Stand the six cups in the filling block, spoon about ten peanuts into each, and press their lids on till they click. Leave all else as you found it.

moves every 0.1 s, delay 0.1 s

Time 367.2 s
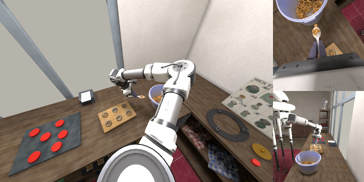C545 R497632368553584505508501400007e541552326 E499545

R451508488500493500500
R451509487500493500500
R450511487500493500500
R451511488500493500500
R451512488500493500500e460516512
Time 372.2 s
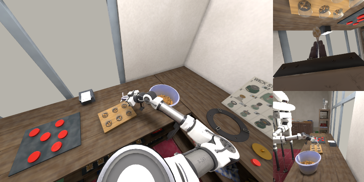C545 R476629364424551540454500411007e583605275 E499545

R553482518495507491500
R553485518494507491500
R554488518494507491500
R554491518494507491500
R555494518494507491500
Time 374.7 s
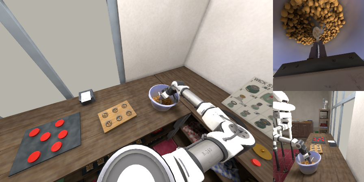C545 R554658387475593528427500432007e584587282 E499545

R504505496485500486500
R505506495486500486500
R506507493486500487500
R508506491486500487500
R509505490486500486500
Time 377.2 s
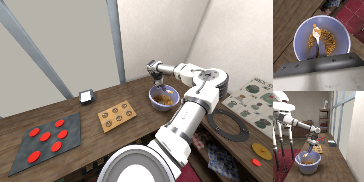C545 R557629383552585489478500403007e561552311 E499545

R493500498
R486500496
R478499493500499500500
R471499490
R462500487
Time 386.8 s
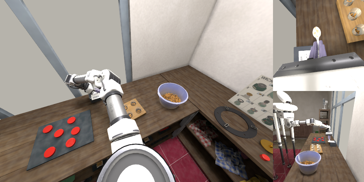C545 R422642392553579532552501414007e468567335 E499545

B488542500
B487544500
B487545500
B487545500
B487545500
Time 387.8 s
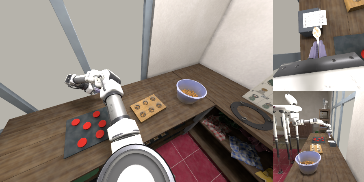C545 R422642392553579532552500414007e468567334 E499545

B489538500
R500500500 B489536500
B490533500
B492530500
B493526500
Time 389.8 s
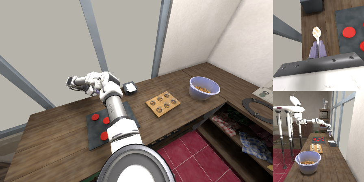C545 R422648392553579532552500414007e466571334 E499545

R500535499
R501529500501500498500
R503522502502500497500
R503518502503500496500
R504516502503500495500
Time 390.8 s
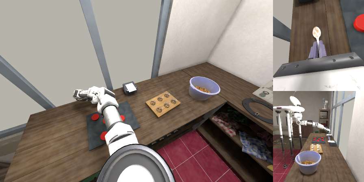C545 R424671393560571536551500414007e458591330 E499545

hold
R500500500
hold
hold
hold
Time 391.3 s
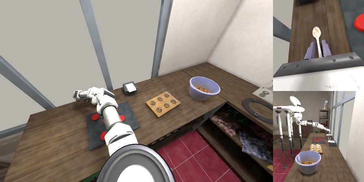C545 R424672393561571536551500414031e458591330 E499545

hold
hold
R498493499499500502500
R496485497497499505540
R498478494495496509500
R503477490493493511500
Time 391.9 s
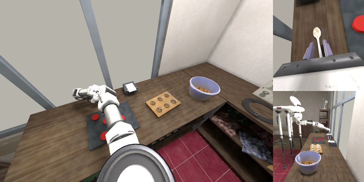C545 R423668392557574535552500415031e460588331 E499545

R515483486491486511500
R525491481490479511500
R532496477490476511500
R533498474489475510500
R534498474488475508500
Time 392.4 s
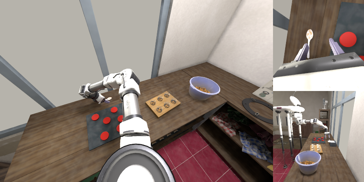C545 R433661383530589536577500436071e490570340 E499545

R534498474487475507500
R534498473486475506500
R535498472486474505500
R536498472485474504500
R536498473485475503500
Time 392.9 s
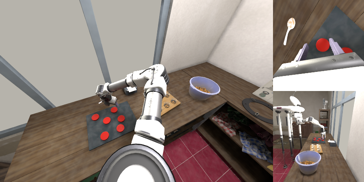C545 R454660367504598519598499482071e529561334 E499545

R534497475486477501500
R531497477488479500500
R523498482490484500500
R515500488493489500500
R507500494
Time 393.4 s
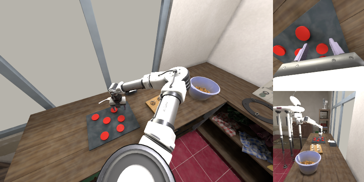C545 R467659357499600502599500513071e543560328 E499545

R503500498
hold
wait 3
R500501501
hold
hold
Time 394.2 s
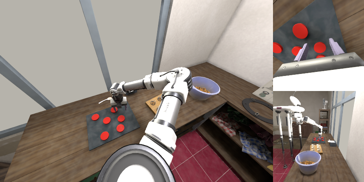C545 R468659356500600500599500516071e544560327 E499545

hold
B500498501
B499495505
B497489510
B495483516
B493477521
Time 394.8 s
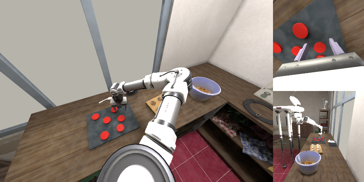C545 R468659356500600500599500516071e545560327 E499545

B492472526
B491468531
B490464534
B489461537
B489458539
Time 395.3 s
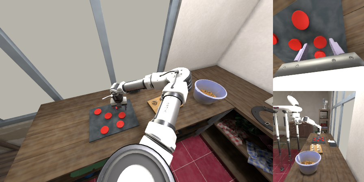C545 R468659356500600500599500516071e544560327 E499545

B489456541
R500500500 B489456541
B489456541
B489458540
B489459539
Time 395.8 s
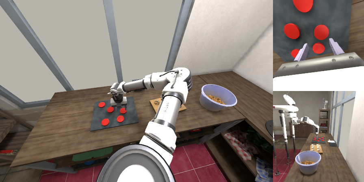C545 R468659356500600500599500516071e544560327 E499545

B490462536
B491465533
B491470529
B492474524
B494479519
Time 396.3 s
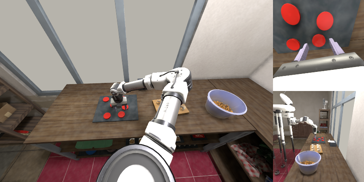C545 R468659356500600500599500516071e544560327 E499545

B496485514
B498491509
hold
hold
hold
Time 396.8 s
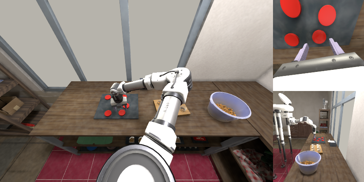C545 R468659356500600500599500516071e544560327 E499545

hold
hold
R499504499
R498507498
R499507498500499500500
R500503499
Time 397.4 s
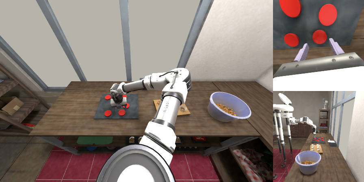C545 R468660355500600500599500516071e544561328 E499545

hold
R500500500
hold
hold
R502506502
R504512504
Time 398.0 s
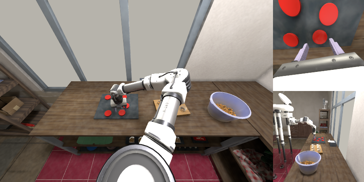C545 R468661355500600500599500516071e544562328 E499545

R504517504
R502519502
R501517501
R500513500
R500508500
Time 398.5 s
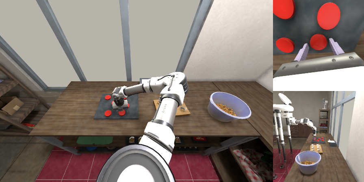C545 R469670357500600500599500516071e543567329 E499545

hold
R500501500
R500500500499500500460
R500500500499500500460
R500500500500500500460
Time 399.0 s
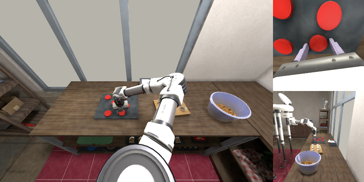C545 R469671357500600500599500516071e543568329 E499545

hold
hold
R500500500500500500460
R500500500500500500490
R500500500500500500490
R500500500500500500490
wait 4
R500492500
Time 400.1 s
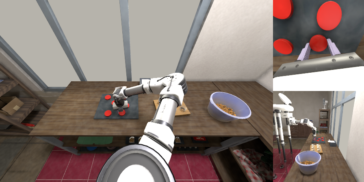C545 R469672357500600500599500516057e543568329 E499545

R503484501500501500500
R516480504500503500500
R531481508500505500500
R543482512500506500500
R549485513499507500500
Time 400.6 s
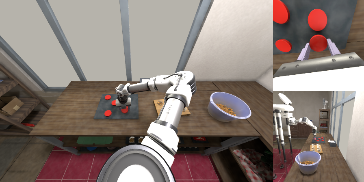C545 R478663359500600500599500511057e548563325 E499545

R552489514500508500500
R552491515500508500500
R552492515500507499500
R552493514500507499500
R553494514500508500500
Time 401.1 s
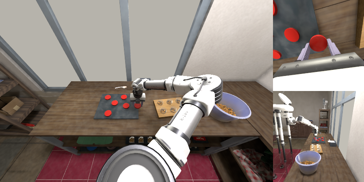C545 R505658367500600500600500498057e563558312 E499545

R553494514500508500500
R553495514500508500500
R553496514500507500500
R553496514500507500500
R553496515500508499500
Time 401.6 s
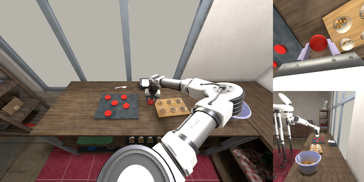C545 R533655374499600500599501484057e571559302 E499545

R552497514500508499500
R552498514500508500500
R553498514500508500500
R553498515500507500500
R553499514500507499500
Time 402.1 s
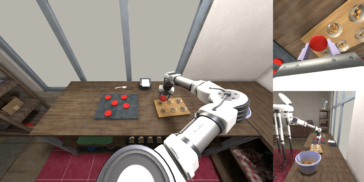C545 R561653382499600500595501470057e575563298 E499545

R552500514500508499500
R552501514500508499500
R552501514500507500500
R548502513500507500500
R541502512500506499500
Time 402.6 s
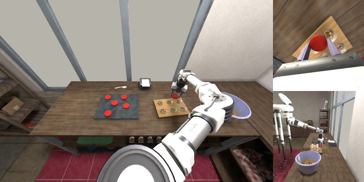C545 R588653389499600500591501458057e574571302 E499545

R530502509500504499500
R519501506500503499500
R509501503
R504500502
hold
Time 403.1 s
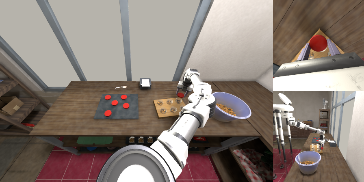C545 R600654393500600500588500452057e568579310 E499545

hold
hold
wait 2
R497501496
R495502491
R493502486
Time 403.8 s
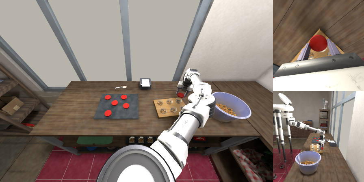C545 R600654392500600500588500452057e568578309 E499545

R492502484
R492503485
R494503489e507491488
R496504494
R498506497
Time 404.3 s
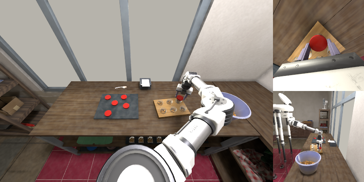C545 R596655385500600500588500452057e575574301 E499545

R500508499
R501508500
R500507500
R500507500
R500507500
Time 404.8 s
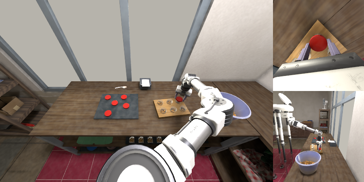C545 R596659385500600499588500452057e575575301 E499545

R500508500
R500511500
R499513501
R499508500
R499508500
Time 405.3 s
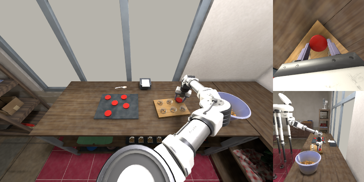C545 R596662385500600500588500452057e575577301 E499545

hold
hold
R499507500500500500500
hold
R499505500500500500514
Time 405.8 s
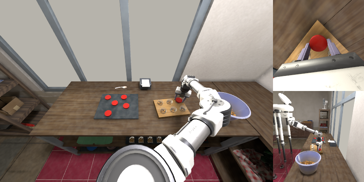C545 R596662385500600500588500452057e575577301 E499545

R500500500
R500497500
hold
hold
hold
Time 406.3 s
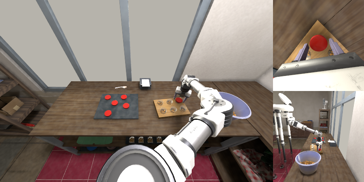C545 R596661384500600500588500452071e575576300 E499545

hold
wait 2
R500492500
R498484500
R488478498500498500500
R475479496500496500500
